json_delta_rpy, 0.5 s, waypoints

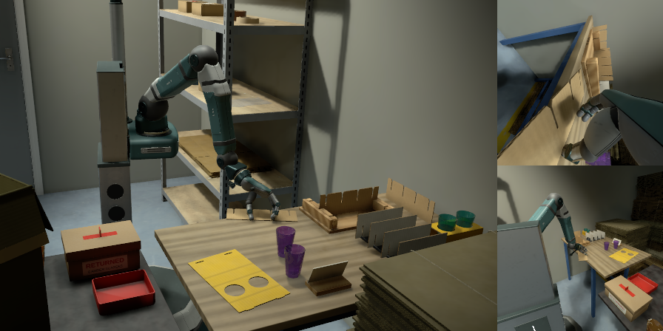R 377 -469 16, -11 -67 -74, 96 -25 8, 56, tips 14 11 124, 21 83 125, 4 82 125. Base. Camera -92 -1954 760, 25 91 -34, 97 -25 4

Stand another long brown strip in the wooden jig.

{"arm": {"position": {"x": 0.8, "y": 3.0, "z": 19.8}, "rotation": {"roll": 0.7, "pitch": -0.2, "yaw": -0.2}, "grip": 0.59, "thumb": {"thumb_x": 3.6, "thumb_y": -0.7, "thumb_z": 0.8}, "index": {"index_x": -0.1, "index_y": -0.1, "index_z": 0.0}, "middle": {"middle_x": 0.1, "middle_y": -0.4, "middle_z": -0.1}}, "base": {"forward": 0.1, "left": 0.0, "turn_left": 0.0}}
